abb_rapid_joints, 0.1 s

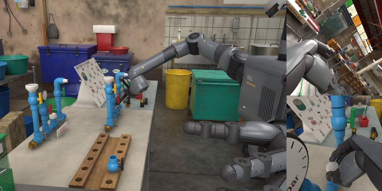R joints 90 90 -114 89 -132 57 -23, 600 -561 46, 64 -12 -76, -18 -98 0, 23, tips 17 26 123, 25 65 124, 6 66 125, -14 43 56. L joints -8 39 23 135 -13 -59 138, 495 503 344, 100 0 7, 0 -100 1, 96, tips 17 13 122, 29 -106 123, 6 -107 125, -18 -107 121. Torso joints 548. Base. Camera 595 738 479, -11 -95 -29, -99 10 2
T_ROB_R: MoveAbsJ [90.4,89.6,-114.2,89.2,-132.5,57.1,-23.2], vmax, fine, tool0;
T_ROB_R: g_MoveTo 23.0;
T_ROB_R: Set_thumb [16.7,26.0,122.9];
T_ROB_R: Set_index [25.1,64.9,124.5];
T_ROB_R: Set_middle [5.6,66.0,124.7];
T_ROB_R: Set_ring [-13.6,43.2,56.2];
T_ROB_L: MoveAbsJ [-7.9,38.6,22.5,134.7,-13.1,-59.1,138.5], vmax, fine, tool0;
T_ROB_L: g_MoveTo 96.0;
T_ROB_L: Set_thumb [16.8,12.6,122.0];
T_ROB_L: Set_index [29.1,-106.0,123.5];
T_ROB_L: Set_middle [5.6,-106.9,124.6];
T_ROB_L: Set_ring [-18.0,-107.0,121.0];
Set_torso [548.4];
Set_base [0.0,0.0,0.0];

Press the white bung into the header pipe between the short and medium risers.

T_ROB_R: MoveAbsJ [88.6,87.9,-114.3,87.9,-133.2,56.1,-21.4], vmax, fine, tool0;
T_ROB_R: g_MoveTo 8.0;
T_ROB_R: Set_thumb [23.8,73.7,97.0];
T_ROB_R: Set_index [23.1,37.9,112.5];
T_ROB_R: Set_middle [5.6,39.0,110.7];
T_ROB_R: Set_ring [-13.4,43.2,56.2];
T_ROB_L: MoveAbsJ [-7.6,38.8,22.1,134.6,-13.3,-59.4,138.5], vmax, fine, tool0;
T_ROB_L: Set_index [29.1,-105.9,123.5];
